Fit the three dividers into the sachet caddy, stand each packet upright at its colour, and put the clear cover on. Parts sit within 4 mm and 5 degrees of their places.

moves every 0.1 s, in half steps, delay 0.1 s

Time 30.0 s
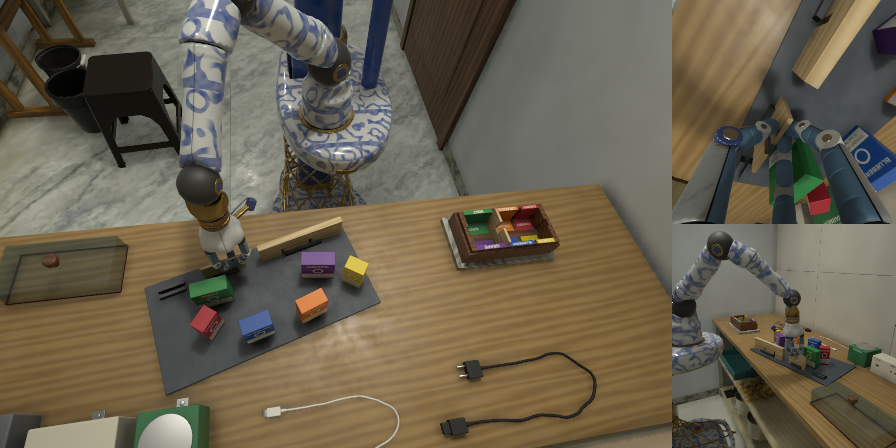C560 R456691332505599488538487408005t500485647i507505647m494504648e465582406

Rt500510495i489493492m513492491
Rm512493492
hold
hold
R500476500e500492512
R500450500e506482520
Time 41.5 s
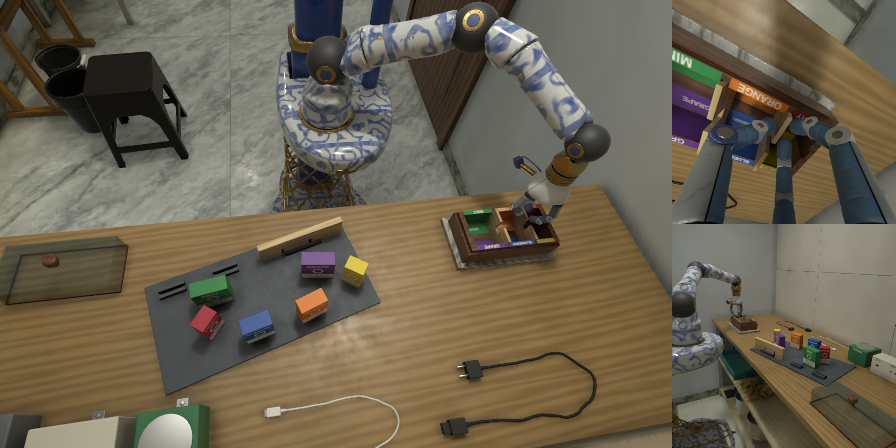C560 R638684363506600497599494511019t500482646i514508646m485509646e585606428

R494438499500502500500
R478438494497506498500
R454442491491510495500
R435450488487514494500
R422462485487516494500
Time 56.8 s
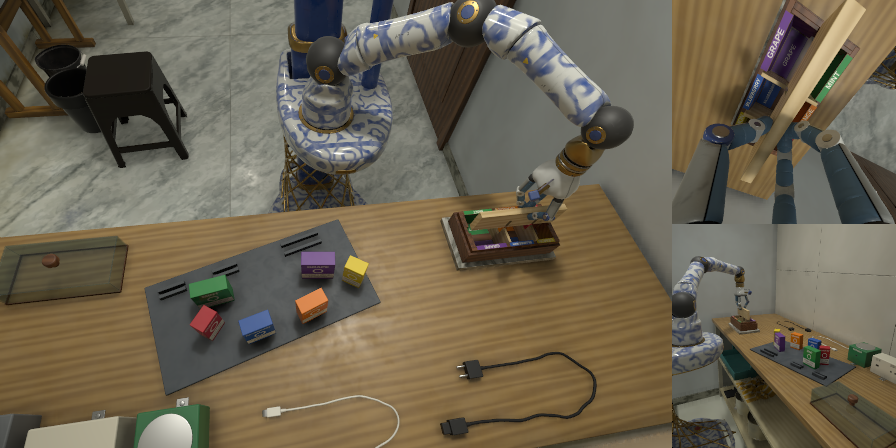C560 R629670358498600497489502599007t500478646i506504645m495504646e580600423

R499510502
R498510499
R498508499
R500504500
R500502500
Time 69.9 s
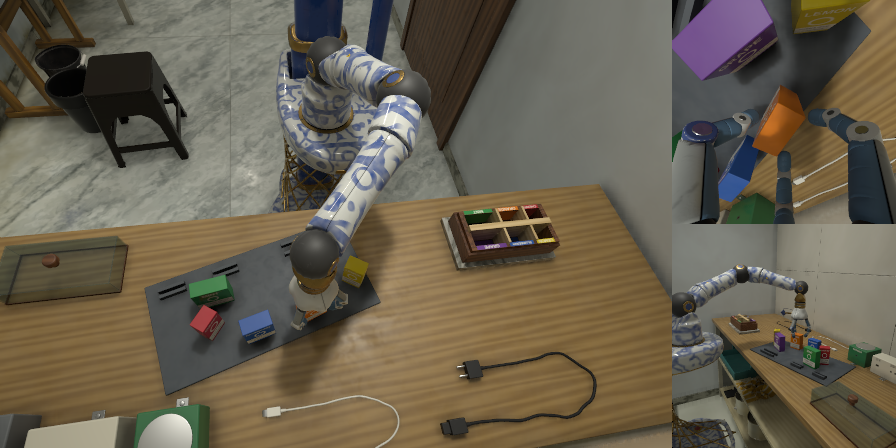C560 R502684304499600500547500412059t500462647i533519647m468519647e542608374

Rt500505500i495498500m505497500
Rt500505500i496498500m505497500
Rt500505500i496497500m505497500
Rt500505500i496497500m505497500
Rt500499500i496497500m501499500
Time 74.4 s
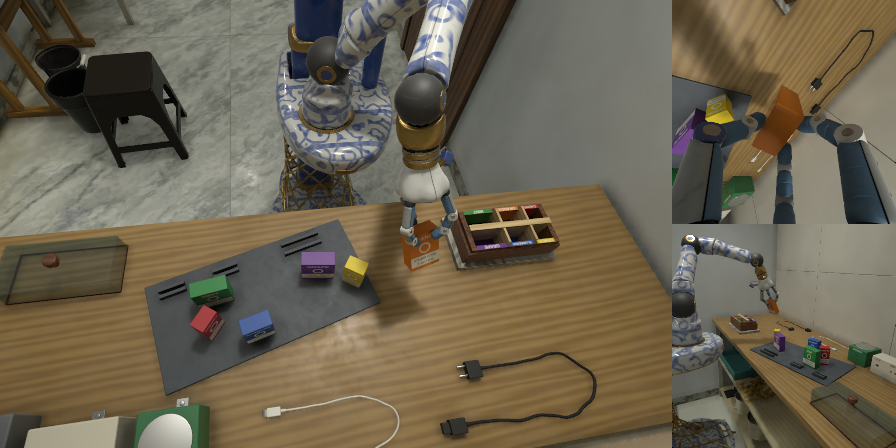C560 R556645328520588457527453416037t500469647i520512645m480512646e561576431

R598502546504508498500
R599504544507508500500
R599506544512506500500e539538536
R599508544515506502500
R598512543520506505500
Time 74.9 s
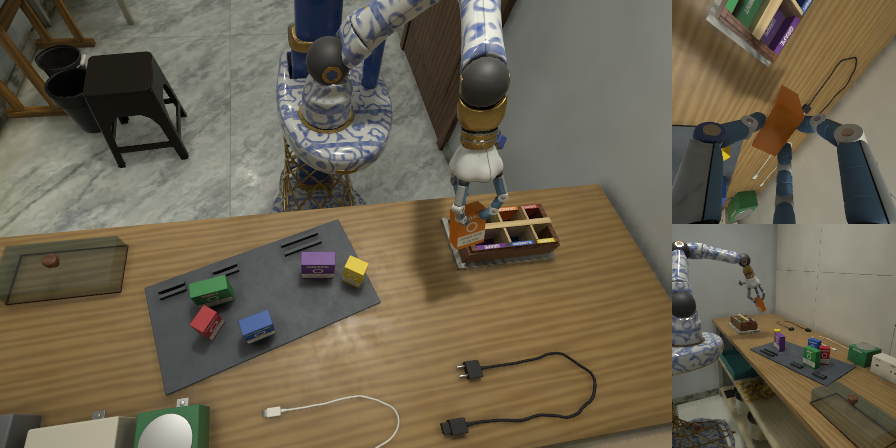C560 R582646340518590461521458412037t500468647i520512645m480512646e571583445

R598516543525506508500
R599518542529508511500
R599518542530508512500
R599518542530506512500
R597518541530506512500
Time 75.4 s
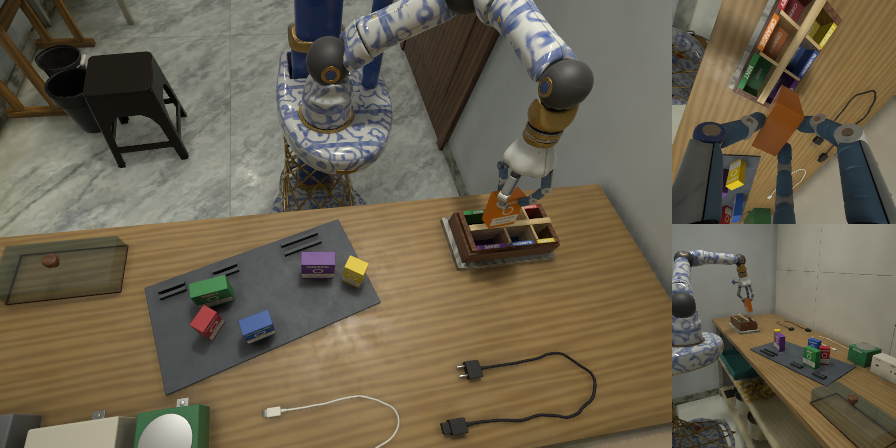C560 R611651353506599484517484403037t500468647i520512645m480512646e581596440

R592524537530506512500
R579532532527506509500
R553544521517504506500t500509497i500495500m501494499
R526546511511502502500
R510530504
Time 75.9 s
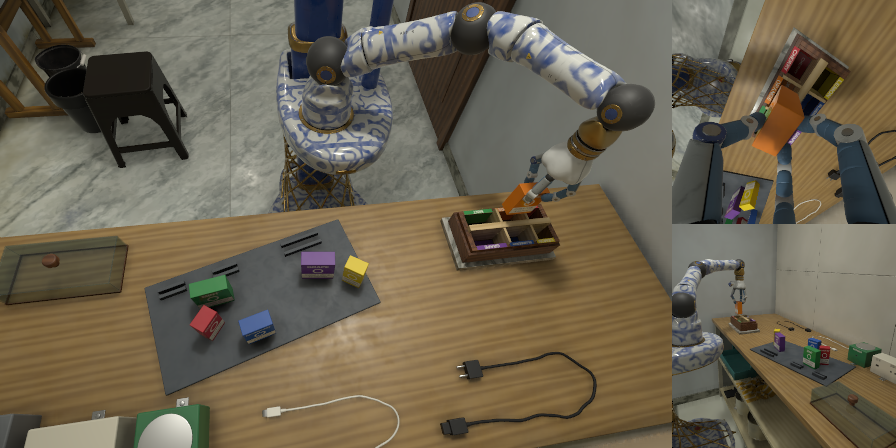C560 R628659361496600502513503401037t500469647i521512646m480512646e584606427

hold
R498500499
hold
Ri499494499
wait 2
R498502499498500499500
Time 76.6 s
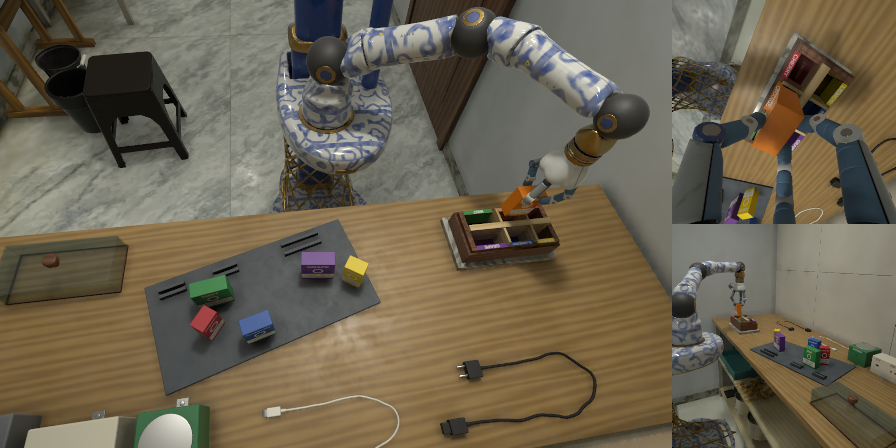C560 R628662361497600504513504401037t500468647i521512646m480512646e585608426

R498506499
R499508497498500499500
R497508493497500498500
R496508495
R498508499498500499500
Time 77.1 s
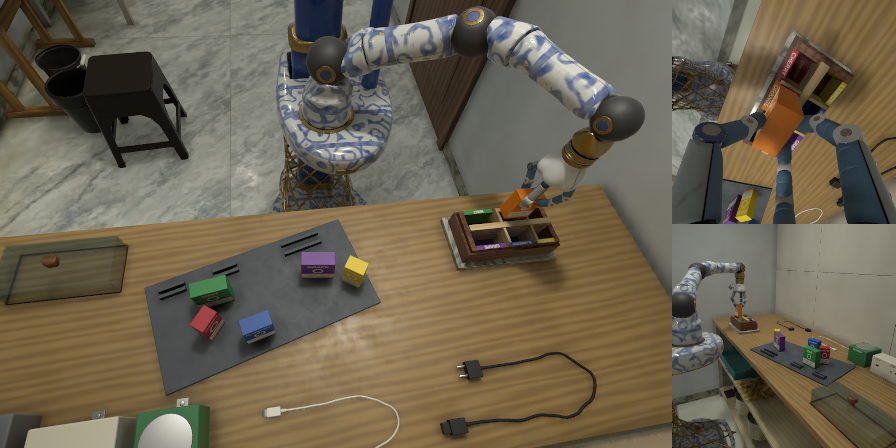C560 R628664360498600502513502401037t500468647i521512646m480512646e585608427

R498510499
R499510497
R499510497
R501510498
R500508500
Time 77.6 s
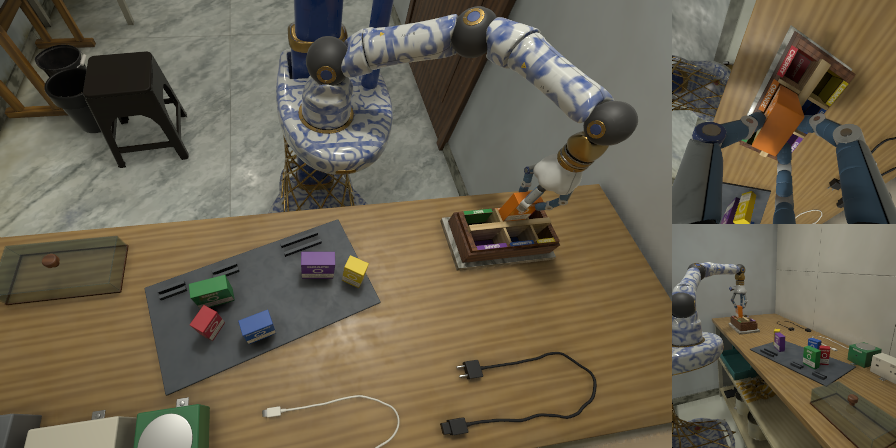C560 R628666360499600501513501401037t500468647i521512646m480512646e586609428

R500508500
R500508500
R500510500
R497510501
R497510501
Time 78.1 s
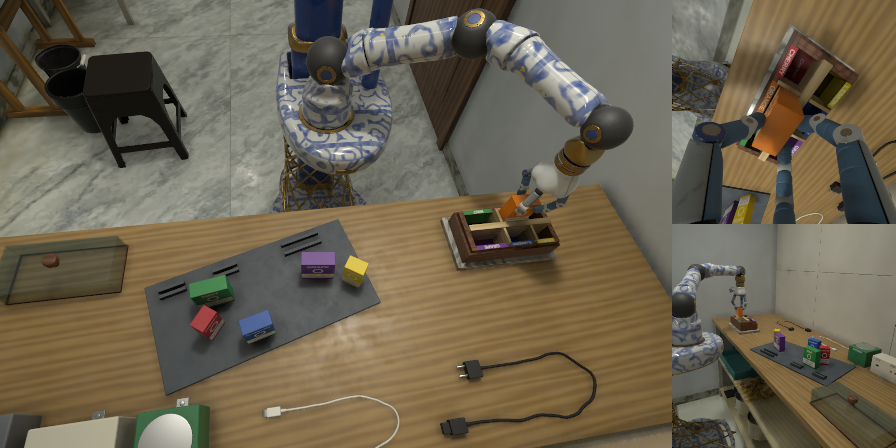C560 R628669360499600501513501401037t500468647i521512646m480512646e587610429

R500510500
R500510500
R500510500
R499512502
R499512502
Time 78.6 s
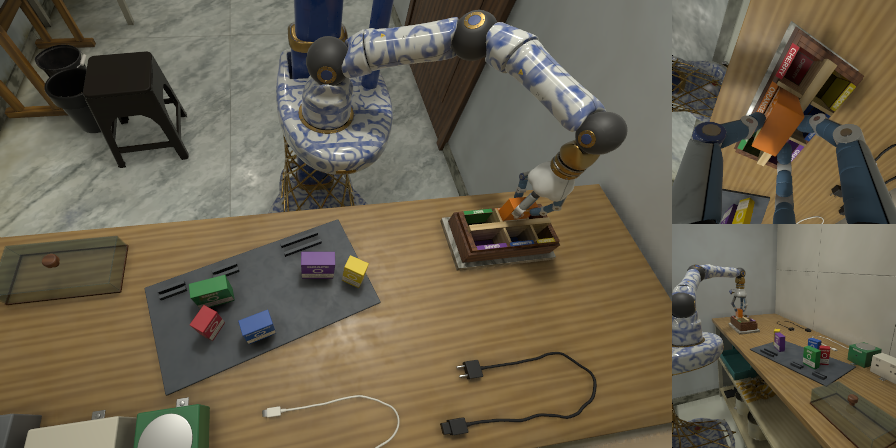C560 R628672360499600501513501401037t500468647i521512646m480512646e587611429

R500510500
R500510500
R500510500
R499510502
R499510502
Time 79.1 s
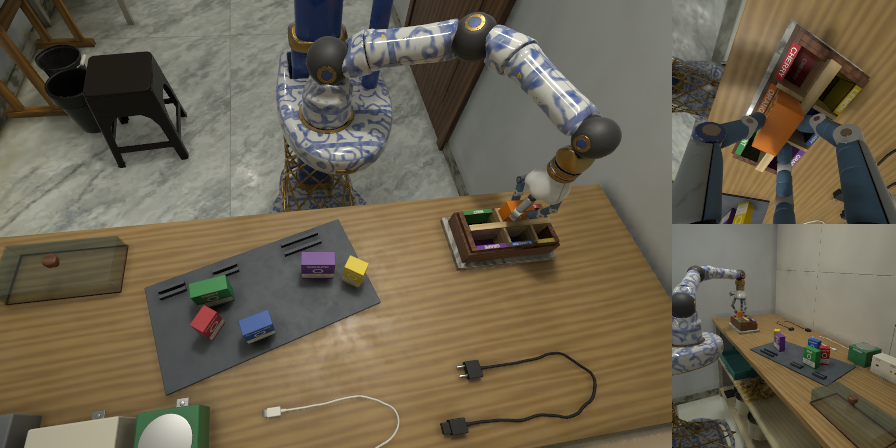C560 R628675360499600501513501401037t500468647i521512646m480512646e588612429

R500512500
R500512500
R500510500
R499510502
R498510499
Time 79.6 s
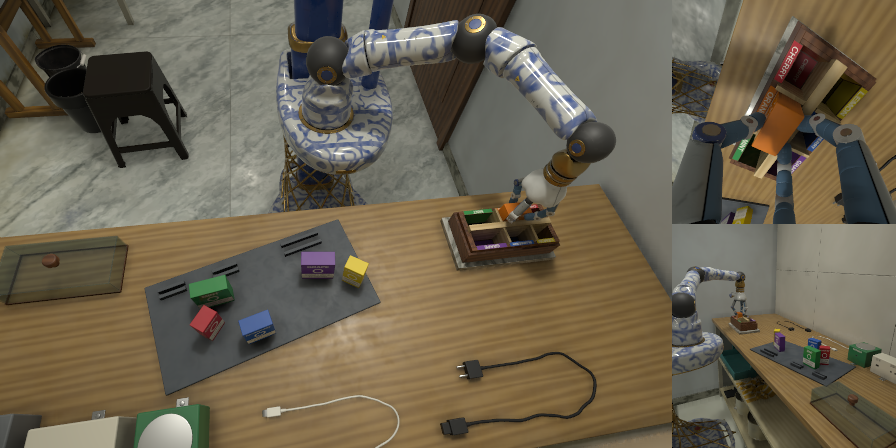C560 R628678360499600501513501401037t500468647i521512646m480512646e588613430

R498508499
R500504500
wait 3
Rt500506498i499496499m500497499
Rt500501500i500499500m500499500
Rt500499500i501500500m499500500
Rt500499500i502501500m499501500
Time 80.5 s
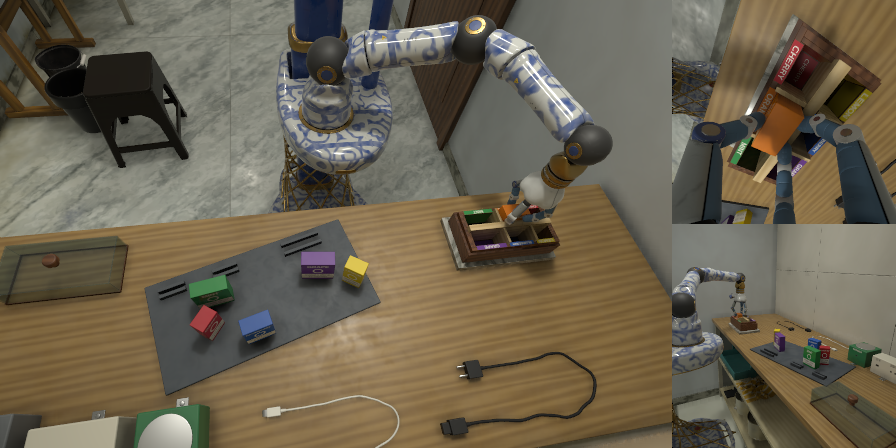C560 R628680360499600501513501401038t500467647i520513646m480513646e588614430

Rt500498500i503501500m498501500
Rt500498500i503501500m497501500
Rt500495499i508504500m492504500
Rt500497499m492504500
Rt500500499
Rt500503500i503501500
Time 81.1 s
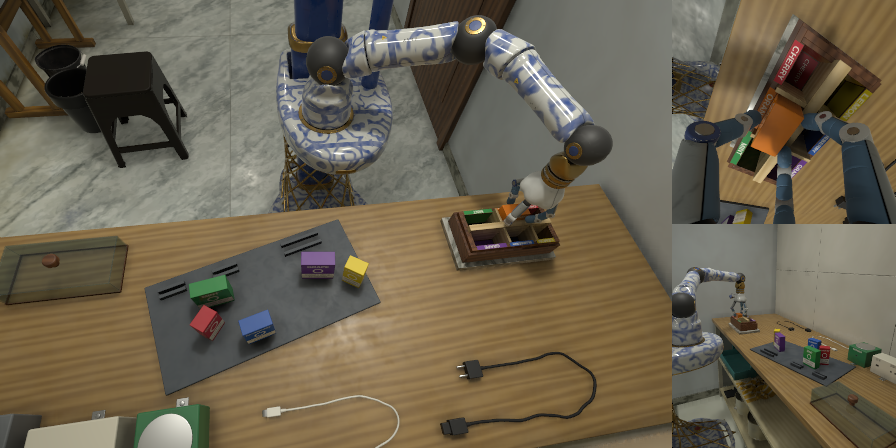C560 R628680360499600501513501401052t500462646i527516646m473516646e588614430

R498492499
R498474499
R498456499
R497446501498502499500
R489442498497502498500
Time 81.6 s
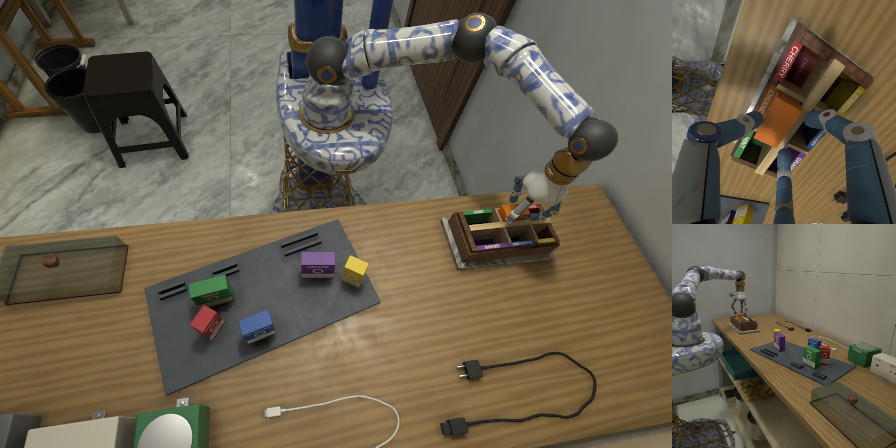C560 R628675360499600501513501401054t500465646i530517646m470518646e588612429

R471442494493500496500
R454446486488500493500e490464536
R438458483484502492500
R435472484483502494500
R447482487487502494500
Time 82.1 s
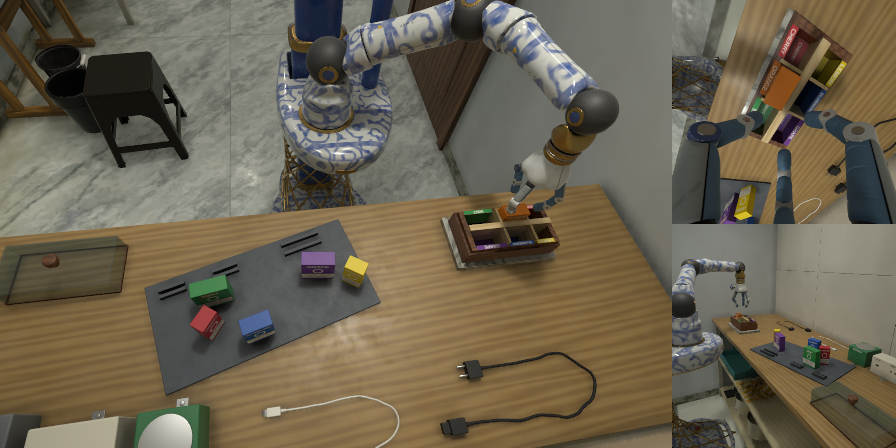C560 R617661357505600491511491401054t500465646i530517646m470518646e584601439

R467488492490502496500
R484496495496500500500
R496498500
hold
hold
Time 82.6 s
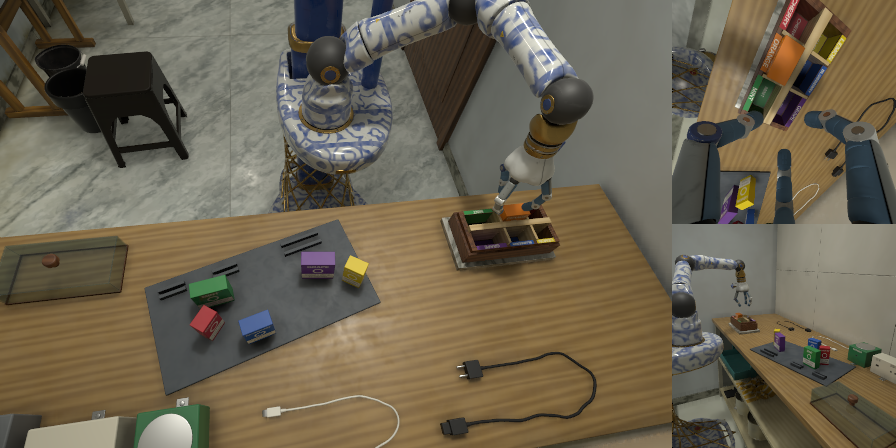C560 R611659355507599486511485402054t500465646i530517646m470518646e583599442

R475492494494502499500t500495500i505503500m495502500
R450484486487502494500t500494500
R427474481480502490500m495502500
R413472477477502488500
R402472476477502488500e469460532
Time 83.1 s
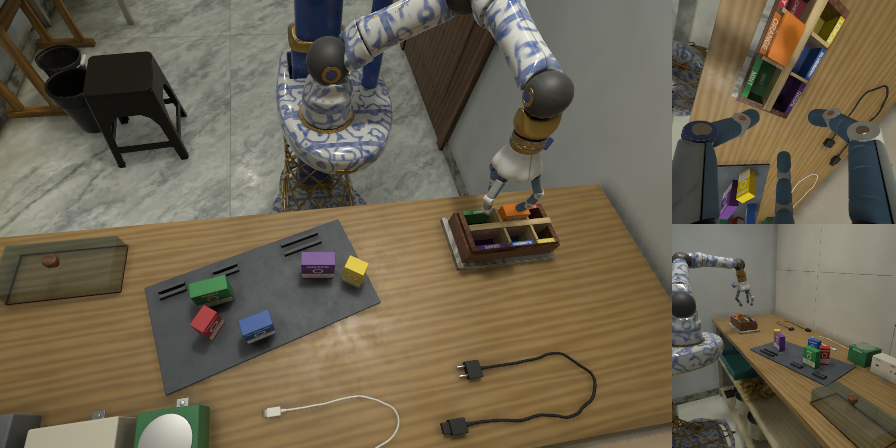C560 R602656352511597478509477403064t500460646i535520646m466520646e580595446

R401472475478502489500e469462523
R401476475482502491500e469464509
R399482473485504493500
R397488472489504495500
R397492472
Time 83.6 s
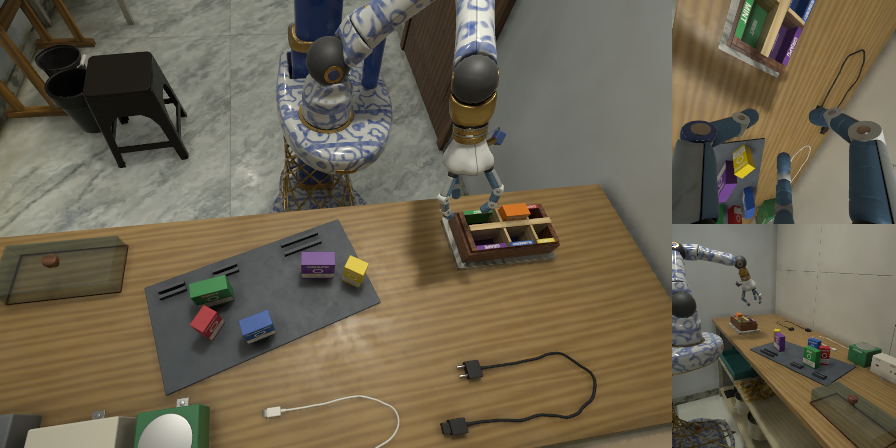C560 R576650346520590461504460409066t500459646i535520646m464520646e571584451

R400498472500502500500e472472457
R400504472503504502500e474478447
R401512475508504502500e475482438
R401516475513504506500e474488428
R402522473518504509500e477498418
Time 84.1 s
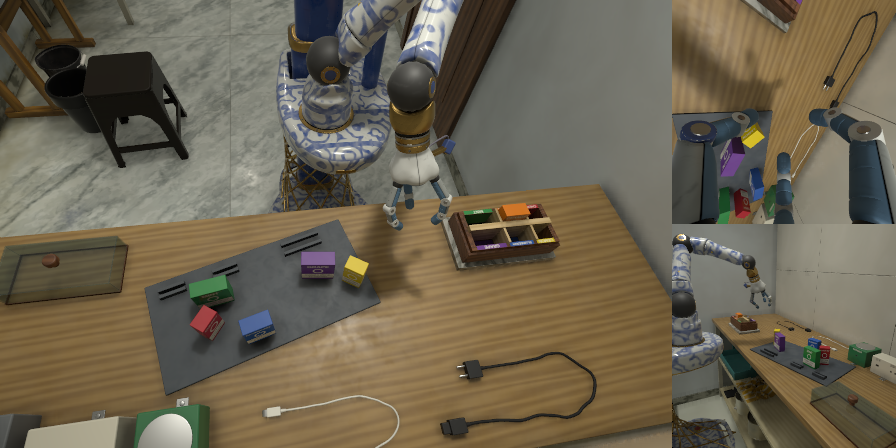C560 R549650339520590461501460408066t500459646i535520646m464520646e562576439

R405526472522502511500e480508410
R405532475523502512500e484520403
R405536475527504514500e487532398
R406538473529504513500e485542395
R410540475529504513500
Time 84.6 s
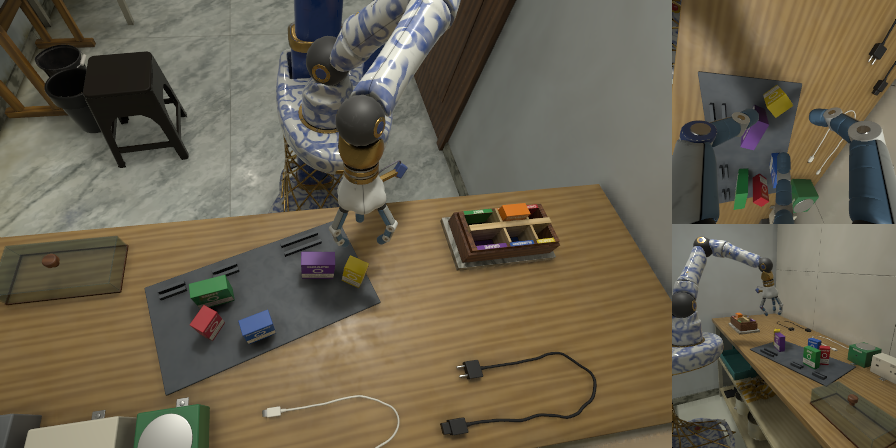C560 R521659332509598482502482402066t500459646i535520646m464520646e556581408

R421546480523502512500
R438554483517502510500
R461554490512502507500
R482550496
R496530500
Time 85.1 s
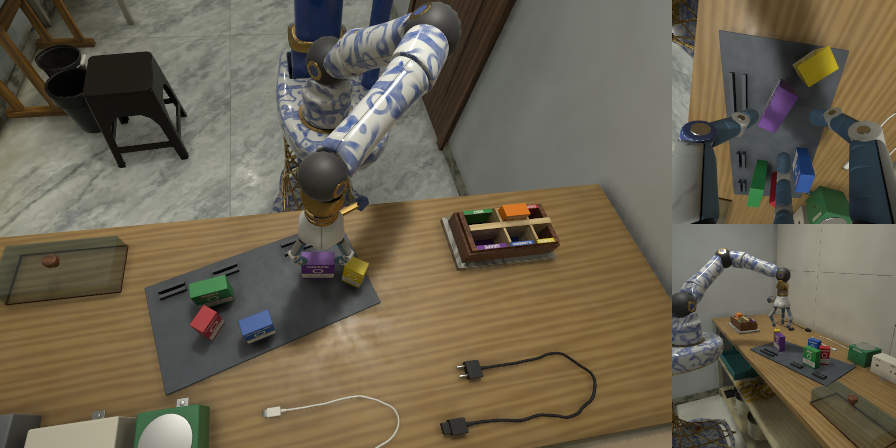C560 R505671328501600500501500400066t500459646i535520646m464520646e552591393

hold
hold
hold
hold
R500514500
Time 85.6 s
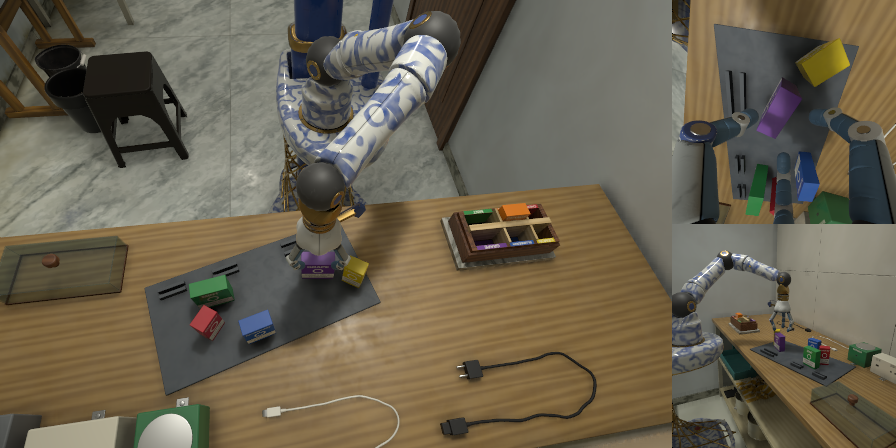C560 R505674328500600500501500400066t500459646i535520646m464520646e552592391

R499528502
R499534502
R500534500
R500530500
R500524500
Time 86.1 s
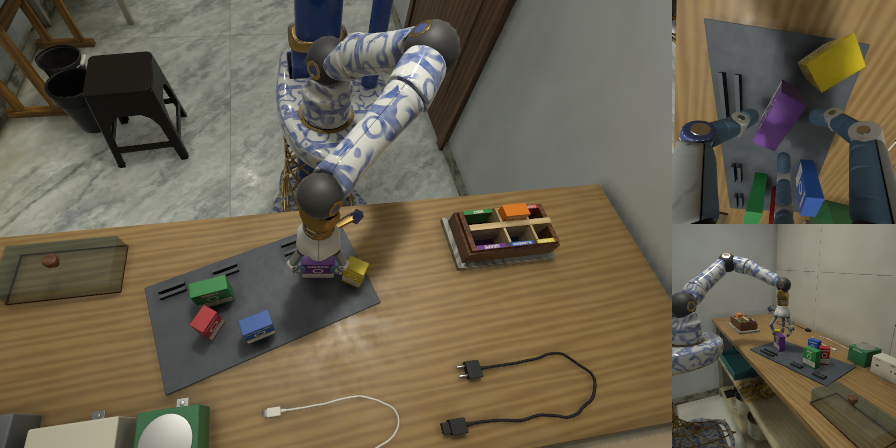C560 R505682328500600500501500400066t500459646i535520646m464520646e553595390

R500514500
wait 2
Rt500502500i498499500m502499500
Rt500505500i496498500m504498500
hold
Rt500505500i496498500m504498500
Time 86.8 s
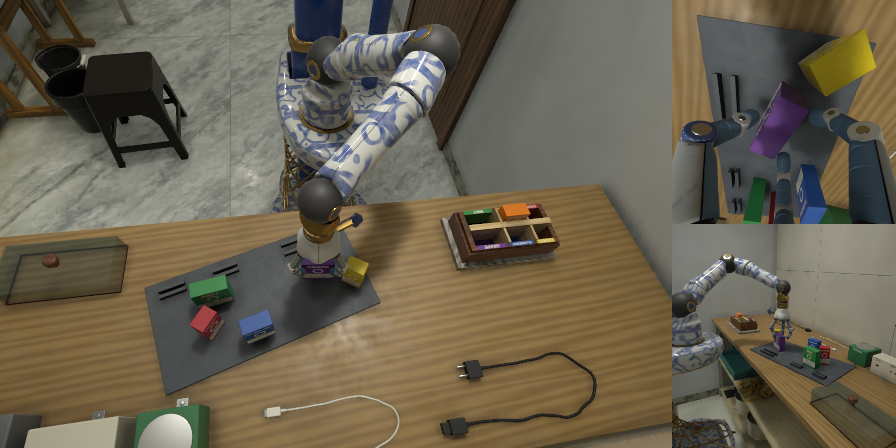C560 R505684328500600500501500400062t500461646i534519646m466519646e553596389

Rt500505500i496498500m504498500
Rt500505500i496498500
Rt500505500i497498500m504498500
Rt500505500i497498500
Rt500499500i497498500m503498500
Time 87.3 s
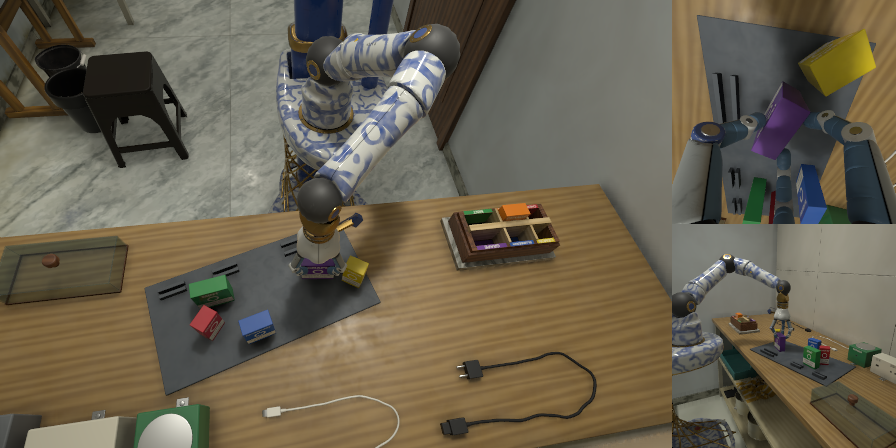C560 R505684328500600500501500400049t500469646i528517646m471517646e553596389

Rt500499500i501500500m503498500
Rm504498500
Rm504498500
Rt500502500i498499500m501499500
Rt500506498i493496498m504497498
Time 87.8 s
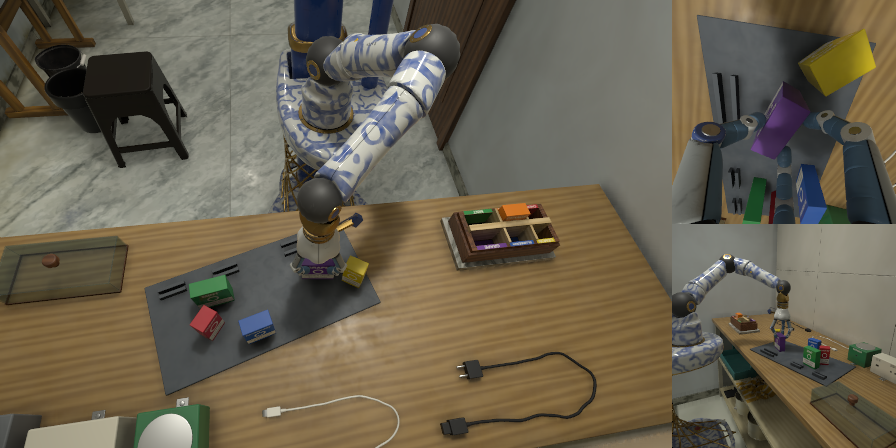C560 R505684328500600500501500400047t500468647i528516646m475515646e553596389

Rt500508497i491495497m506495497
Rt500507498i493495498
Rt500507498m505494498
Ri498496499
Rt500508498i498496499
R500496500m503495499
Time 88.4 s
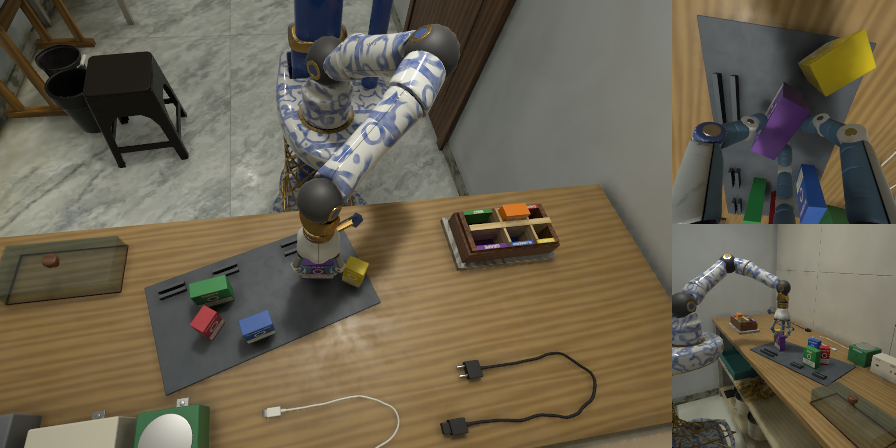C560 R505684328500600500501500400039t500470646i522515645m478514645e553596389

R500476500
R500452500t500507498i499495499m503494498
R500438500
R500432500
R500432500m502494499
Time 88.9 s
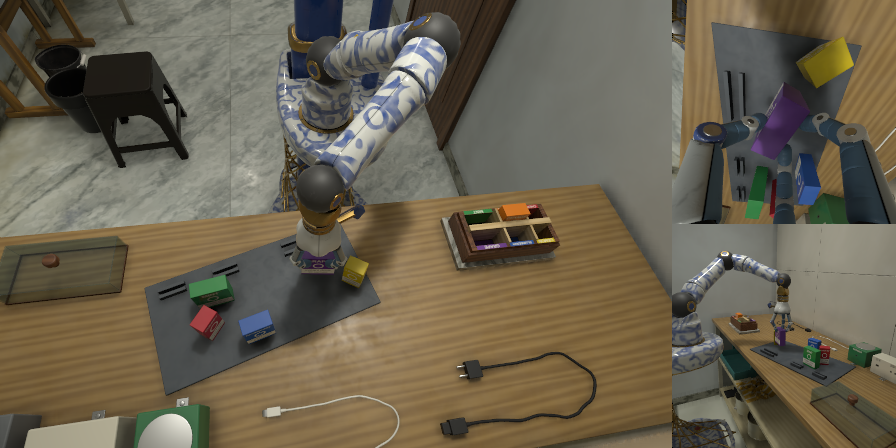C560 R505674328500600499501499400039t500470647i523514645m478514645e552593391

R500432500
R503432499500498500500
R512432500497498498500
R532438505489498495500
R550448510484498492500i500495500m501493499
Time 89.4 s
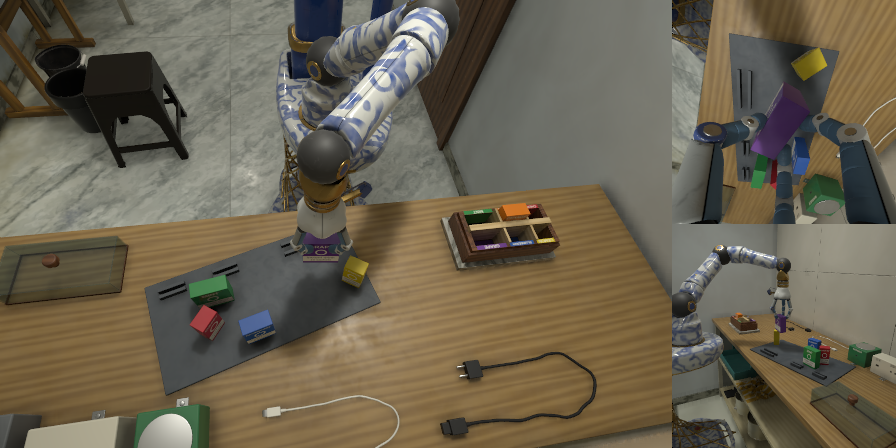C560 R506656328501600497501497400039t500470647i523514645m478513646e550586396

R552464511484498492500
R542482507487500494500
R524494503492500498500
hold
hold
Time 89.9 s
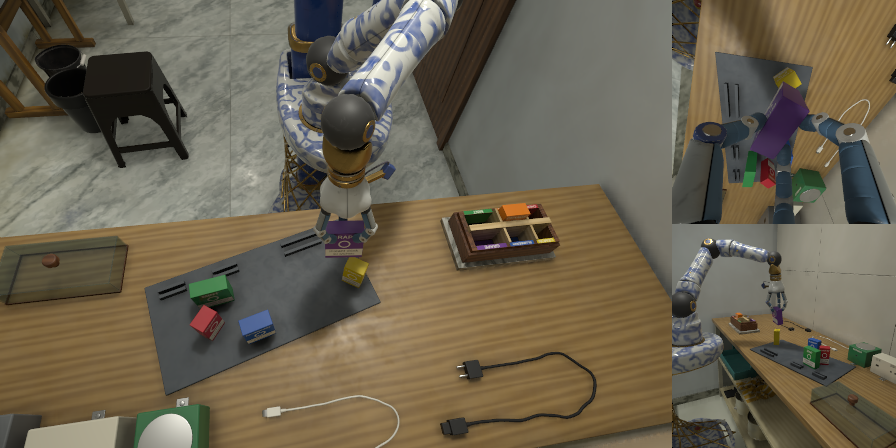C560 R517650330505599486502486401040t500469647i523514646m478513646e553579409

hold
R532492505490498496500e515494530
R566486510481498493500e525486562
R590482518477498491500e528484580
R596484516479498492500e528488580
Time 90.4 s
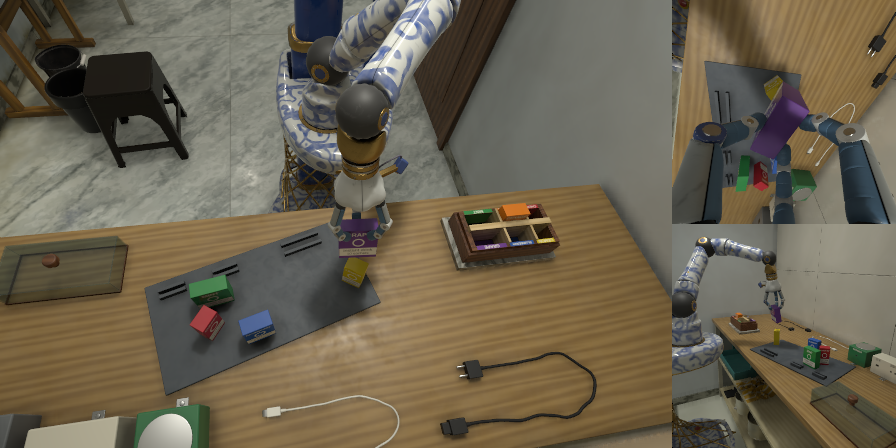C560 R528648331510596475502475403040t500469647i523514646m478513646e558577419

R598488516483496494500e528498573
R600490517487496494500e530506565
R600490517490496496500
R600492517i501495499m502495498
R600496517500496500500
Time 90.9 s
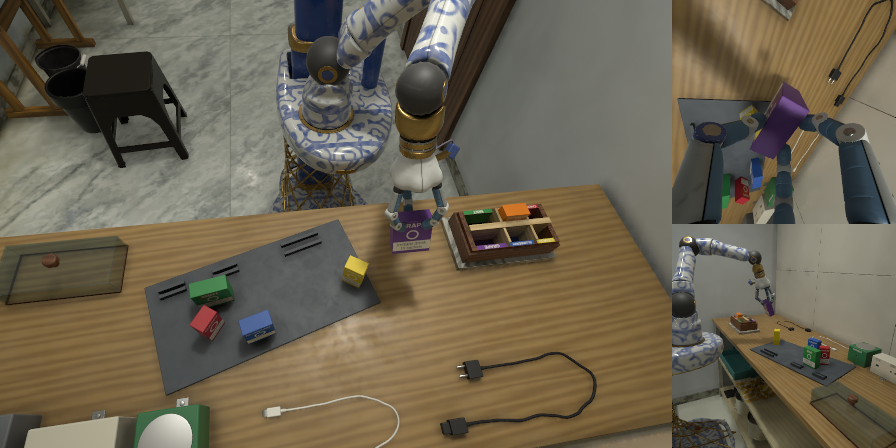C560 R555645335514593465504464407040t500469647i523513646m478513646e566579436

R600500517506496501500
R598502516511496502500i495497498m505497498e534532506
R601504515514496504500
R603506516519496507500
R600508517524496507500
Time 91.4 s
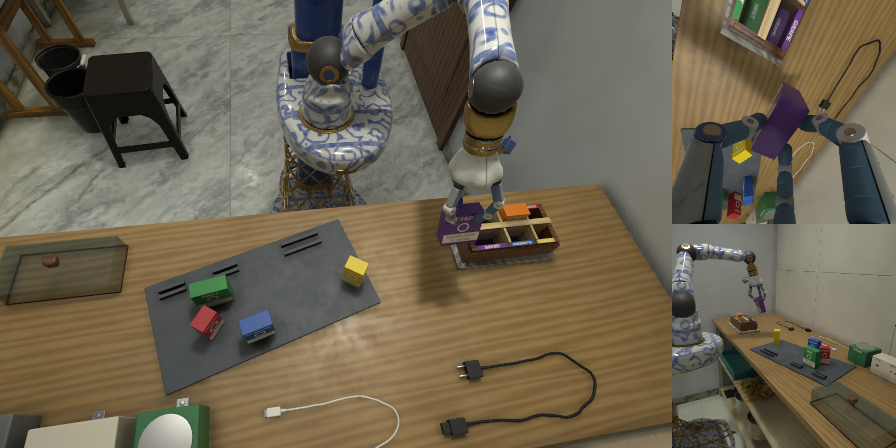C560 R579646339511596473508472404039t500470647i522514645m479514645e573585438

R599510514525496508500
R598512513528496508500m503495499
R590518513526496507500
R578526510523496505500
R551538508517498503500
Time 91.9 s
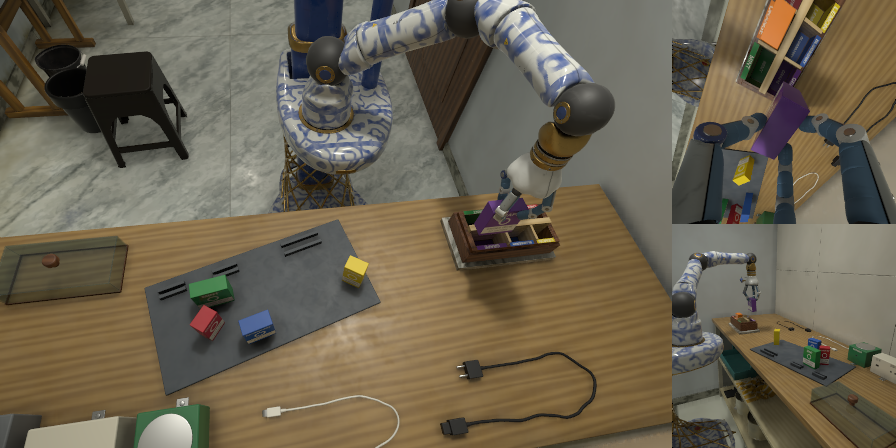C560 R604649343503600496512495401038t500470647i522514645m479514646e578596425

R524542503
R507528500
R500510500501500498500
R498500499
hold
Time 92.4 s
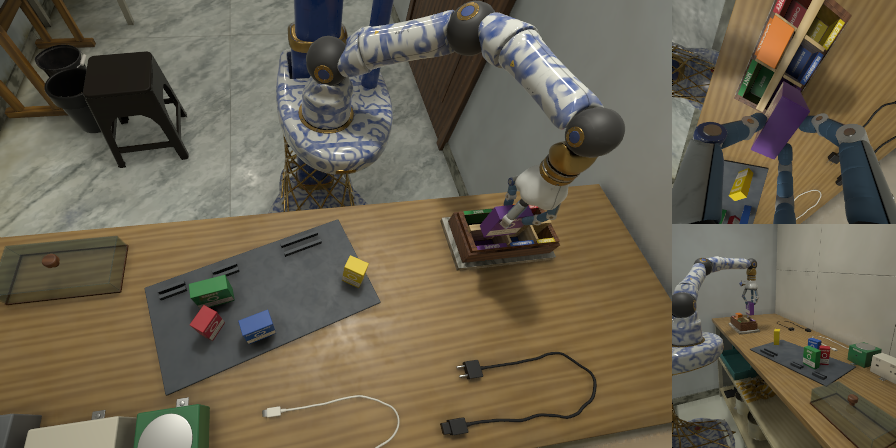C560 R609657344502600502513501401038t500470647i522514645m479514646e580602419

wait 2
R498502499
R498506499499498502500
R498510499
R500510500
R500510500
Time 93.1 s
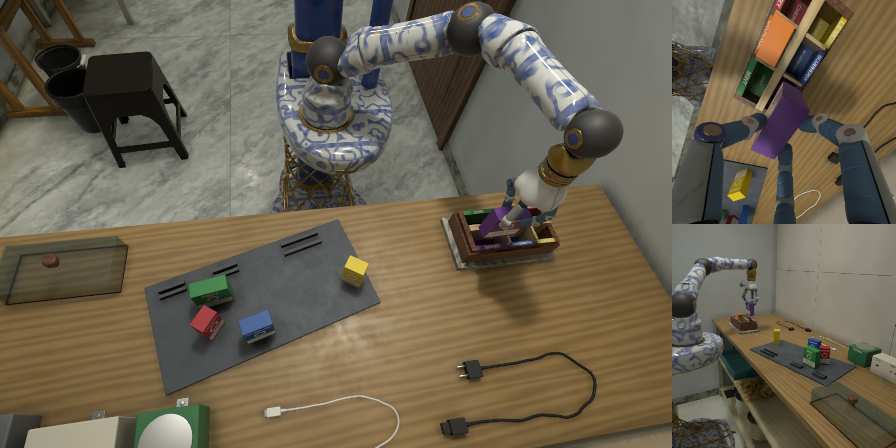C560 R609658344501600501514501401038t500470647i522514645m479514646e580602419

R499510502
R499510502
R500510500
R500512500
R500512500
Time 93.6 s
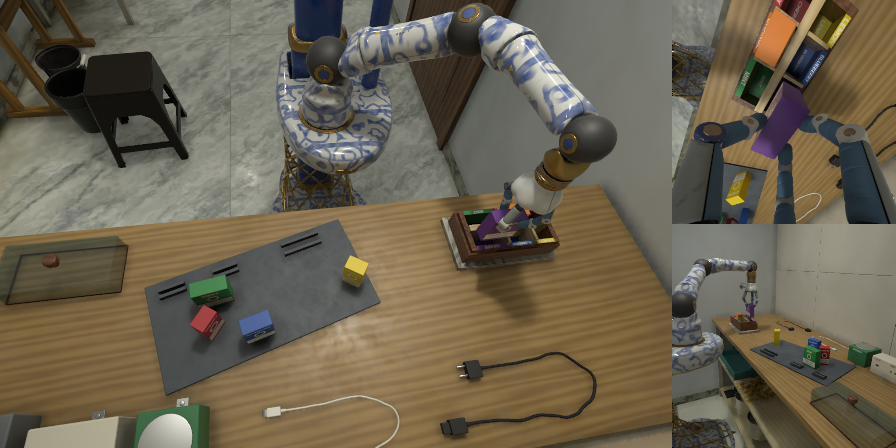C560 R609661344501600501514501401038t500470647i522514645m479514646e581603420

R500510500
R500510500
R499510502
R499508502
R500508500
